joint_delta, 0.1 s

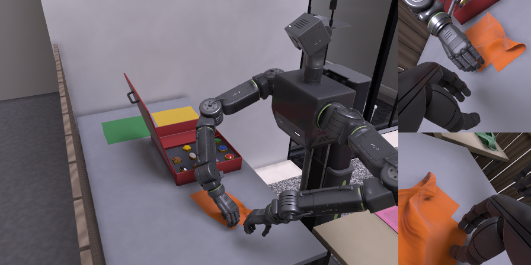R joints 76 4 -107 70 120 -49 -70, 435 116 22, 0 1 -100, -47 88 1, 26, tips 13 20 104, 18 59 105, 4 59 105, -11 59 102, -23 61 92. L joints 105 80 -132 120 100 -32 -34, 404 264 94, 0 -1 -100, -50 87 -1, 26, tips 13 -20 105, 17 -59 105, 3 -59 105, -11 -59 102, -23 -61 92. Torso joints 732. Base. Camera 876 946 951, -31 -80 -51, -93 37 -2

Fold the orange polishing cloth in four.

R498496489492510508489501t500500500i500501500l500500500 L502502501501500497501499t500500500i500500500m500500500r500500500l500500500 T498 B500500500
